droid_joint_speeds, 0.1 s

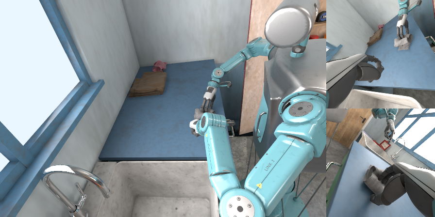R joints 40 70 -64 112 114 -30 -64, 392 -205 875, 10 29 -95, 32 89 31, 48, tips 15 16 124, 21 78 125, 4 78 125. L joints 65 60 -68 140 54 -63 35, 383 137 990, 5 -5 -100, -71 70 -7, 0, tips 33 -78 95, 29 -110 121, 5 -40 64. Torso joints 327. Base. Camera 248 707 1634, 34 -72 -61, -94 -30 -17

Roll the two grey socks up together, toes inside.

[-0.09, -0.06, 0.08, -0.09, 0.19, 0.00, -0.22, 0.56, -0.001, 0.054, 0.000, 0.000, -0.040, 0.000, 0.001, -0.051, 0.000, 0.00, -0.01, 0.00, 0.00, 0.00, 0.00, 0.00, 1.00, 0.000, 0.000, 0.000, 0.000, 0.000, 0.000, 0.000, 0.000, 0.000, 0.000, 0.000, 0.000, 0.00]
